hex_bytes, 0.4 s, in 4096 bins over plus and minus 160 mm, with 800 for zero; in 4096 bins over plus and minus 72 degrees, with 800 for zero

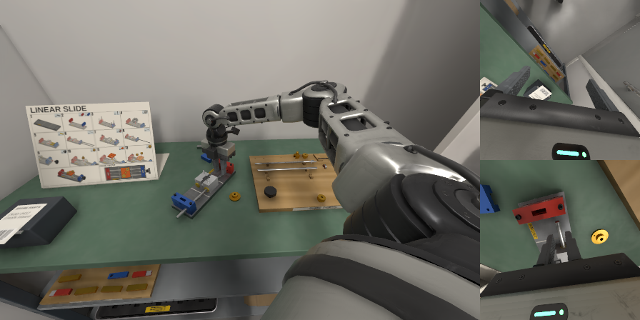R -75 386 468, 0 100 0, 86 0 -50, 21. L -451 143 12, 0 100 0, -73 0 -68, 110. Base. Head -43 36. Camera 444, 0 59 81, 100 0 0

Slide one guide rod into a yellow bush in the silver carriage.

7FE7F7851800800800CE8800800800800800800000800800800800800
